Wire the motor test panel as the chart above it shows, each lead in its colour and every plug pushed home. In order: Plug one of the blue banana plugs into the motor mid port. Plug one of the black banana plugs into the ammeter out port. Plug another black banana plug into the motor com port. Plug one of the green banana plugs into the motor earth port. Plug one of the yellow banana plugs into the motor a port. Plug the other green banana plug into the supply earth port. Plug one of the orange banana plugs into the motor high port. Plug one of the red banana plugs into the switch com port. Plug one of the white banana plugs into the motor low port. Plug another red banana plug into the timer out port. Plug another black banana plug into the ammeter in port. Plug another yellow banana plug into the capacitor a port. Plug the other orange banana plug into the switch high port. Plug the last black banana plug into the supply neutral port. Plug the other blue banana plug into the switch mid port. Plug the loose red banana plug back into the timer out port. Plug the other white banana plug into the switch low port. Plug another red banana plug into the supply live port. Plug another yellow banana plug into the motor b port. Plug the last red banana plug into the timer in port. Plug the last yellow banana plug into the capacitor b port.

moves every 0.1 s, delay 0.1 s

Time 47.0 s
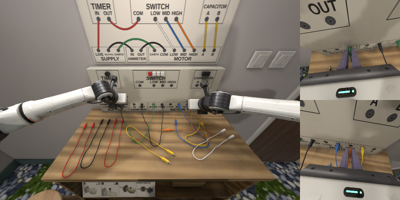C534 R564596375501568573600500499012e619533277 L459596379500577564600500499012e397548293 E501535

R500501507
R500500508
R499500506
R499500504
hold
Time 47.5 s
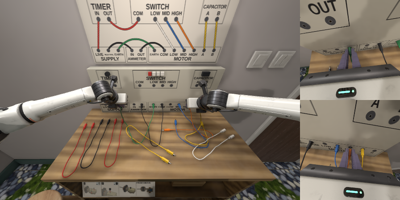C534 R564596377501568573600500499012e618533279 L459596379500577564600500499012e398548293 E501535

hold
R499500507
R499500512
R499500513
R499501514
R499501508
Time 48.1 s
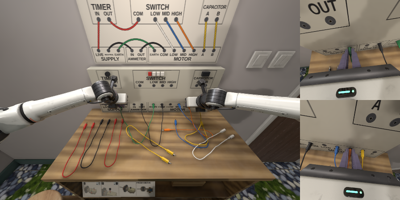C534 R564596380501569572600500499012e616533281 L459596379500577564600500499012e398548293 E501535

R500500505
R499500504
R499500504
hold
hold
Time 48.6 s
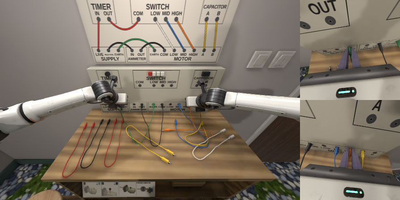C534 R564596380501569573600500499012e616533280 L459596379500577564600500499012e398548293 E501535

hold
R499500504501500500515 L500500502501500500515
hold
hold
hold
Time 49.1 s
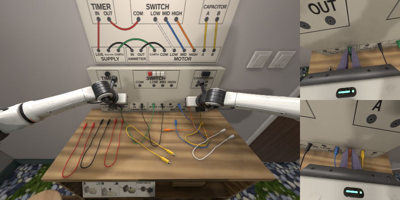C534 R564596380502569573600499498012e616533280 L459596379500577564600500499012e398548293 E501535

hold
hold
R499497496 L499497492
R499490485 L499488479
R495483471500501500500 L496488466500499500500
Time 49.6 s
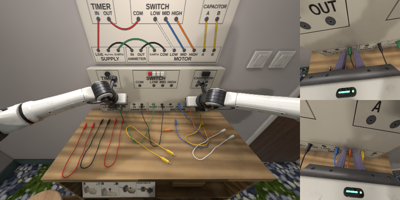C535 R564596379501568573600500499027e617533279 L459596378500576565600500499027e397548292 E501535

R487481462499503501500e504486493 L490501456500496500500
R475486460496506501500e493487505 L486514457499494500500
R463493461494510500500e477488521 L486520467499494500500
R459504465494512500500e466491530 L490517480500496500500
R462516472494511500500 L495509491
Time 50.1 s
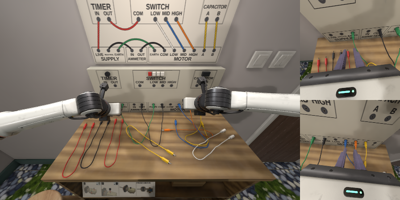C535 R551588358508572569599500488027e611527284 L453598357496576565600500507027e387550284 E501535

R471525482495508501500
R484528494497505501500
R493522500
R497510501
R499502500500500500500
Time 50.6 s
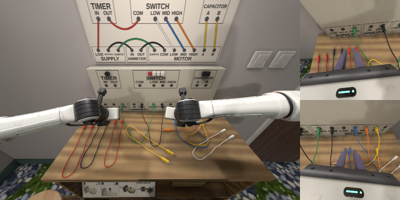C535 R540600353515576563597500477027e601531292 L453599356495576565600500507027e386550283 E501535

hold
hold
hold
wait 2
R503515507499499500500 L500515506499501500500
R506529514499498500500 L503529512
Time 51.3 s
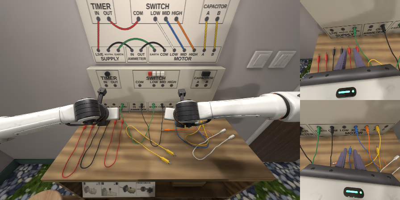C534 R540602354515576563597500477027e601532292 L453602357496576564600500507027e387551284 E501535

R505531513499498500500 L514524513499501500500
R503524507 L525512510
R501513502500499500500 L521511506
R500504501 L511515504
L504510503
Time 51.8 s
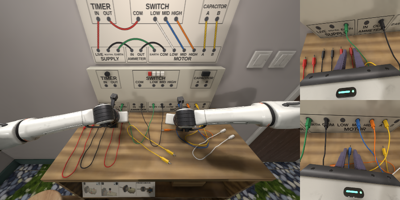C535 R542612358513577563598500479027e601537292 L461611361496577564600500506027e394555289 E501535

hold
hold
hold
R500501501500500500473 L500502501500500500473
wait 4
L499502501500500500500
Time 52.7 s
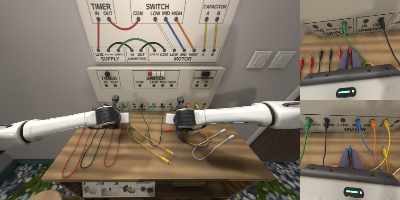C534 R542612358513577563598500479012e601537293 L462612362496577564600500506012e395556290 E501535

R499499500500499500500 L497500500
R494488495500493500500 L488494496
R489475488500486500500 L479485491
R485473476500479500500 L481469488
R483480467500474500500 L489458488
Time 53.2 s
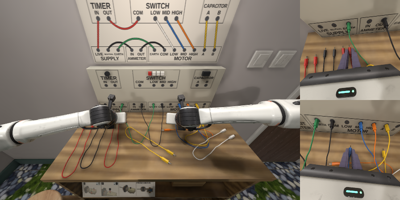C535 R540607355506577564600500490012e604534290 L457609360496577564600500506012e391554286 E501535

R485491459500472500500 L499451491500501500500
R487501454499472500500 L509448495
R493512454499477500500e526503475 L526451502499501500500
R499520460500483500500 L543457510499502500500
R500524476500490501500 L552462515500503500500
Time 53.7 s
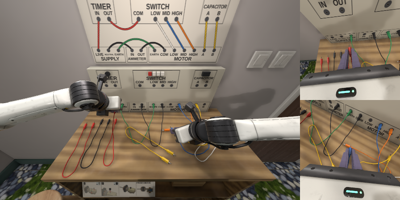C534 R532605331474576559591499541012e621534275 L462581357498577564600499504012e396541292 E501535

R500523491 L554464516501503500500
R501514499 L551466519501503500500
L544470521
L526481525
L509493527501501499500
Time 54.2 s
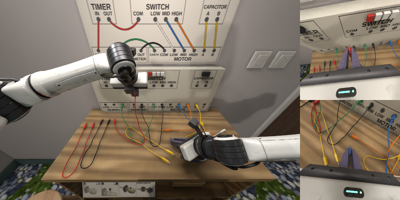C535 R532613327470576557589500546012e622537274 L488563367500577563600500500012e420531304 E501535

L500499519
L499500507
hold
hold
hold
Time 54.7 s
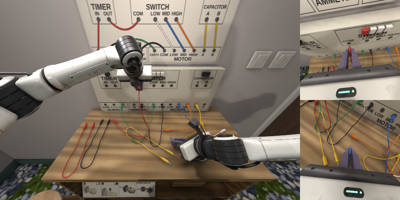C535 R532613327470576557589500546012e622537274 L489563373501577564600499499012e421531304 E501535

hold
hold
hold
hold
hold
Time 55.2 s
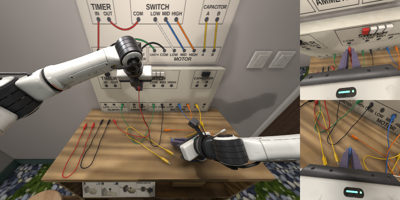C535 R532613327470576557589500546012e622537274 L489563373501577564600499499012e421531304 E501535

hold
hold
hold
L500500503
L500500505
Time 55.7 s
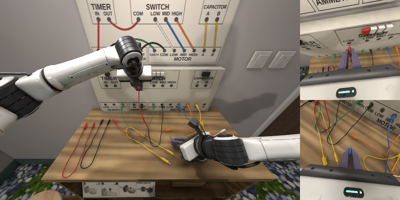C535 R532613327470576557589500546012e622537274 L489563373501577564600499499012e421531304 E501535

L500500507
L500500508
L500500506
hold
hold
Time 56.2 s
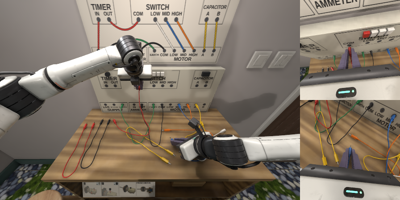C534 R532613327470576557589500546012e622538274 L489563376501577564600499499012e422531304 E501535

L500501507
L499501511
L499501513
L499502513
L500502509
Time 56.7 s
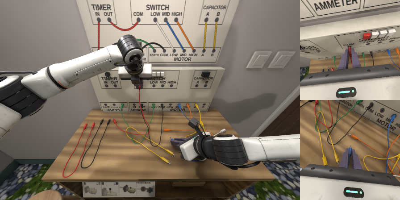C534 R532613327470576557589500546012e622538274 L489563379501578563600499499012e424531305 E501535

L500501503
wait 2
L500501503
hold
R500500500500500500515 L500501503501500500515
hold
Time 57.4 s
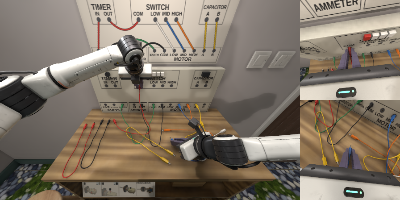C534 R532613327470576557589500546012e622537274 L489563378501577563600499499012e423531305 E501535

hold
R500501501
hold
hold
hold
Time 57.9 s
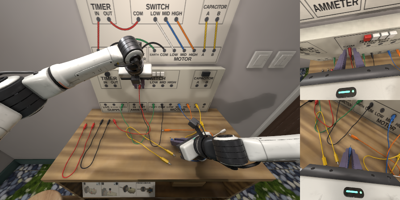C535 R532613327470576557589500546012e622538274 L489563379501577564600499499027e423531304 E501535

hold
R501498500 L500498498
R501485494 L500492488
R504472489500503500500 L499485475500499501500
R519473495500513499500 L494486461500498501500
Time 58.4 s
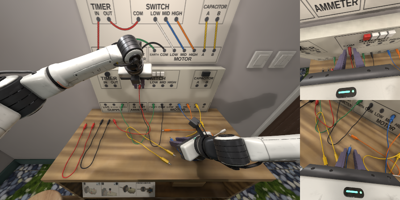C535 R533608325470576557589500545027e624535271 L489561375501577564600500499027e422529304 E501535

R536481505500523499500 L488493453500497500500
R544490511500529500500e504495495 L479506451499494500500
R547497514500531500500e501496498 L473519454499491500500e475500491
R548499515500531500500 L467534471499487501500e477504491
R549499515499531500500 L463545489499483501500e482515494
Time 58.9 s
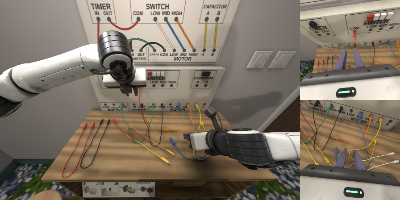C535 R554601328500576564600500500027e625532269 L479563352494576565600500510027e409529299 E501535

R548500514499531500500 L463551503499481500500e489523497
R547500513500530499500 L464551510500481500500e493525498
R547499512500530499500 L465549512500482501500e496525498
R547499511500531499500 L468547512500483500500
R545499510500530499500 L474538510500486500500
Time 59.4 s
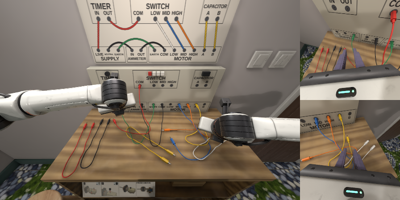C535 R580600335535577553583500445027e624532271 L459589355472576558590500543027e405542298 E501535

R542499509500528500500 L481527506500490500500
R535499508500523500500 L490514503500495500500
R525499505500516500500
R512499503501508500500
hold
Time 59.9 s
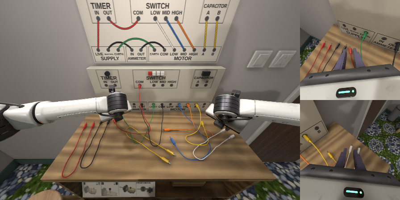C535 R599599339554577534553500415027e622532273 L452599357465576554584500554027e405545297 E501535

R500500500500500499500
hold
hold
hold
hold
R508515505500506500500 L496515505
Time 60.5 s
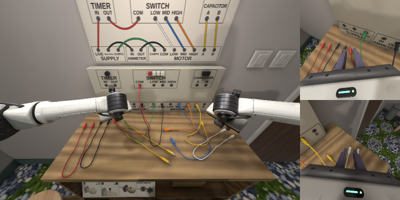C535 R599599339554577534553500415027e622532273 L452599357465576554584500554027e405545298 E501535

R515529509500511500500 L493529510
R513531508500509500500 L493531510
R508524505501504500500 L496524507
R504513502 L498513503
R501505501
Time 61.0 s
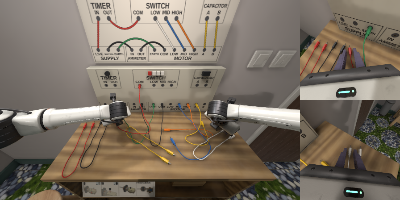C535 R604612342558577527542500409027e619537277 L450612361465576554584500554027e404550297 E501535

hold
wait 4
L500501500499500500473
hold
hold
hold
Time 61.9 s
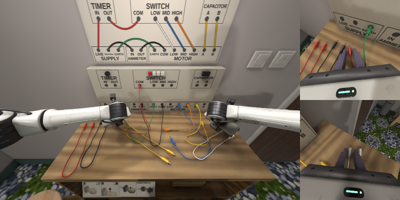C534 R604612342559576527542500409027e619538277 L450612361465576554584500554013e404551297 E501535

hold
hold
L500492499500501500500
L500476497500502500500
L502458497500505500500
L504447499499509500500
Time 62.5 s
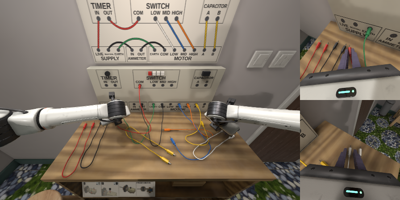C535 R605612342559576527542500409027e620538277 L450607361466576555585500553012e403548296 E501535

L505441503499516500500
L507437508500525500500
L508437513500529500500
L508440516500528500500
L506455521500521500500
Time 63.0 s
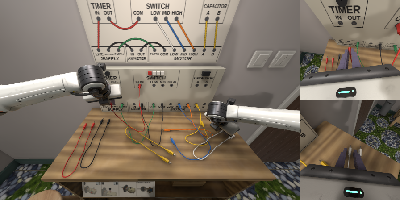C534 R605612342559576527542500409027e620538277 L453571364491577563599500514012e392531289 E501535

L503477528501511500500
L502494525
L500500512
L500500503
hold
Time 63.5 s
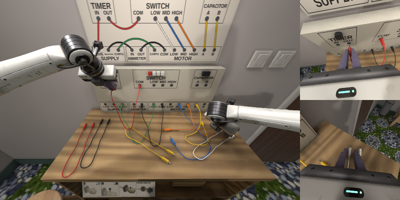C534 R604612342559576527542500409027e619538277 L454562373501576565600500499012e393530290 E501535

hold
hold
hold
hold
hold
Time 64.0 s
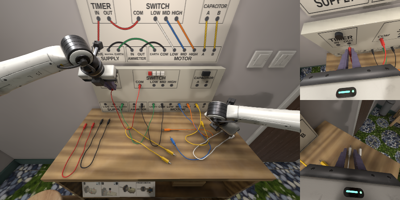C534 R604612342559576527542500409027e619538277 L454562374501576565600500499012e393530290 E501535

hold
hold
hold
hold
L500501503
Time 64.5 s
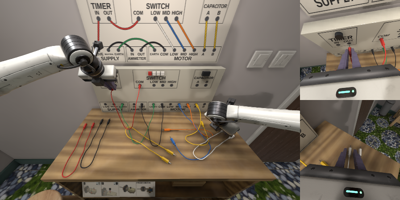C534 R604612342559576527542500409027e619538277 L454562374501576565600500499012e393530290 E501535

L500502506
L501502508
L501501509
L500500507
hold
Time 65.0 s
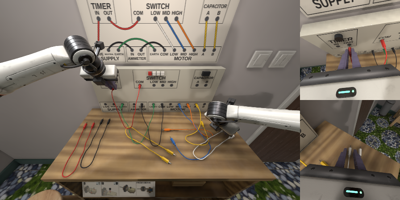C534 R604612342558576527542500409027e619538277 L454562377500576564600500499012e395530291 E501535

hold
hold
L500501507
L500501512
L500502513
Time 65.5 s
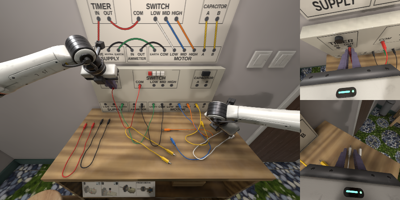C534 R604612342558576527542500409027e619538277 L454562378501577564600500499012e395530292 E501535

L500502514
L500502508
L500501504
L500501503
hold
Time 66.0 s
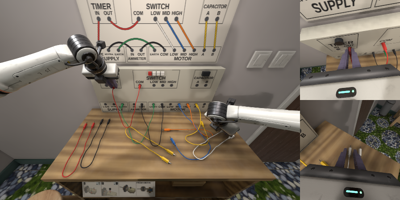C534 R604612342558576527542500409027e620538277 L454562379500577564600500499012e396530292 E501535

hold
hold
R500502501500500500473
hold
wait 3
R500502501
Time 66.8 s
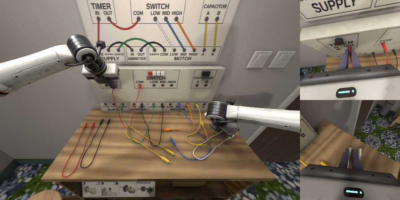C534 R604612342559576527542500409012e619538278 L454562379501577564600500499012e396530292 E501535

R498494500500499501500
R495480498500497501500e504488495
R487467497500494500500
R477462497499490500500
R466467499499484499500
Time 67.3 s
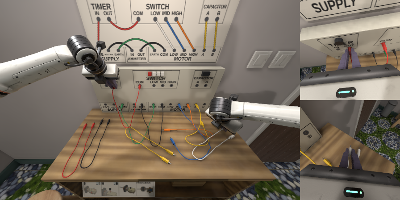C534 R601604341556577530546501411012e620534276 L454562379500577564600500499012e396530292 E501535

R453478502500477499500
R444486505500473500500
R442489506500472500500
R441490506500472500500
R441490505499472501500e489491509
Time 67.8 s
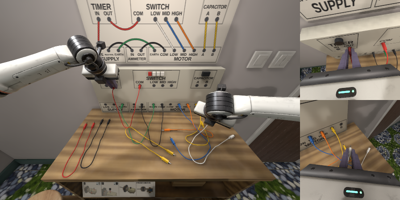C534 R572591343537576553582500443012e616528280 L454562379500577564600500499012e396530292 E501535

R441491505499472501500e488490509
R440492507500471501500e487492509
R447496519500475500500
R461504538500481500500
R475512549500488501500
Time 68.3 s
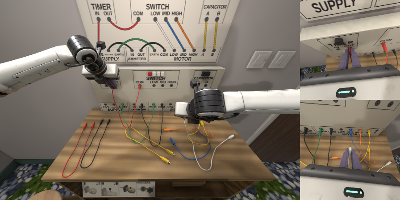C534 R542587350507577564599499490012e607525287 L454562379500577564600500499012e396530292 E501535

R487517549500493501500
R495518542
R500517534
R502513522
R502507510
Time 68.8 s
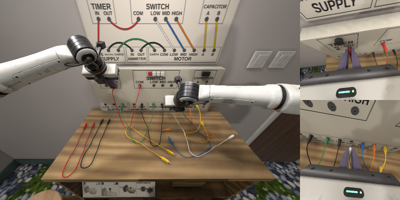C534 R536595371501577564600499499012e600530292 L454562379500577564600500499012e396530292 E501535

hold
hold
hold
hold
hold
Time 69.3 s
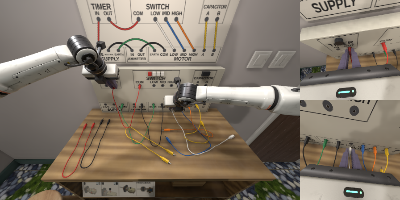C534 R536596373501577564600500499012e600531293 L454562379500577564600500499012e396530292 E501535

hold
R501502501
hold
hold
hold
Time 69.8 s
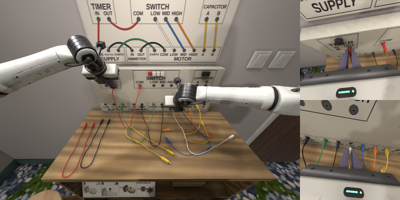C534 R537597373501577564600500499012e600531293 L454562379500577564600500499012e396530292 E501535

R500500503
R500500505
R499500508
R499501509
R500501507
hold
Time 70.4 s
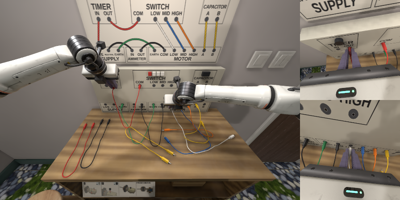C534 R536596376501577564600500499012e598531294 L454562379500577564600500499012e396530292 E501535

hold
R501501502501500500500
hold
hold
R500501507
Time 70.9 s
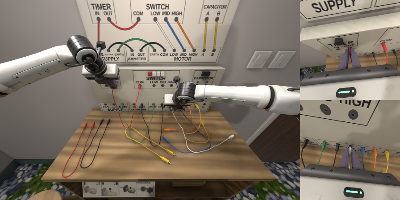C534 R536596376501577564600500499012e599532293 L454562379500577564600500499012e396530292 E501535

R500501512
R500501513
R501502513
R501502508
R501501503
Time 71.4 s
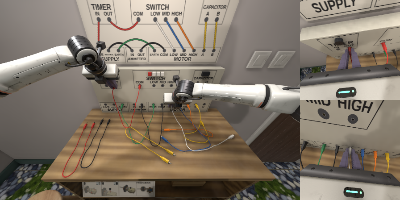C534 R536596379501577563600500499012e597532295 L454562379500577564600500499012e396530293 E501535

hold
hold
R500501503500500500515 L500501503500500500515
hold
hold
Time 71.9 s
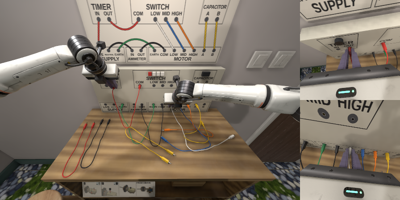C534 R536596379501577564600500499012e597532294 L454562379500577564600500499023e396530292 E501535

hold
L500501501
hold
R500498497 L500498497
R500491486 L500491486
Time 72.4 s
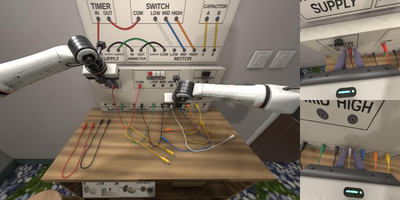C535 R536597379501577564600500499027e597532294 L454563379500577564600500499027e396530292 E501535

R503483474 L499484473
R518481467 L493486458
R535485466 L485496449
R549492470 L479512448
R558497474500501500500 L477528454
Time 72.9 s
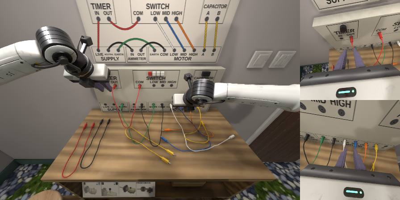C535 R550588362501576564600500499027e614528282 L448560357501576565600500499027e384530281 E501535

R562499476e545503450 L482547475
R562501477e539504447 L488560496
R557511482499501500500 L492564508
R550521487 L494561511
R536527494 L495550510500501500500
